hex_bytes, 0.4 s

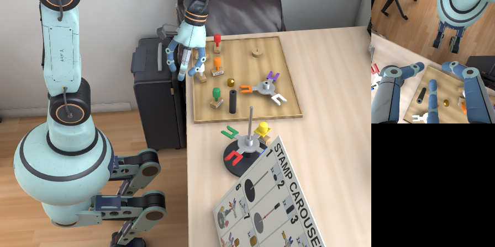R -63 715 847, -29 93 -23, 5 26 96, 42, tips 0 -29 146, 25 15 147, -25 14 147. Base. Camera 1644, -5 74 67, 100 7 0

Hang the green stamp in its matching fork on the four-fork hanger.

7698327CB6267C8B35B3D800800800800800800800800800800800800
